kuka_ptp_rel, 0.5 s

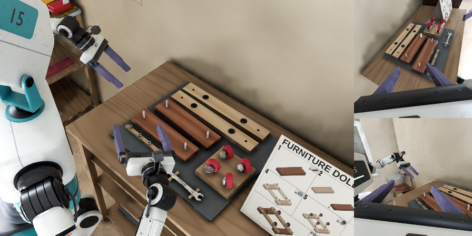R joints 10 57 -8 133 -55 47 -33, 352 -68 255, 15 99 -7, 94 -16 -29, 128. L joints 58 94 -42 136 -82 57 10, 414 251 204, 54 -42 -73, -60 -80 2, 90. Torso joints 298. Base. Camera 130 -770 1076, 31 61 -73, 90 -44 1

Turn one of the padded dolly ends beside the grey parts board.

L: PTP_REL {A1 -4.37, A2 -20.61, A3 -5.14, A4 -11.07, A5 -4.52, A6 2.72, A7 -19.08}
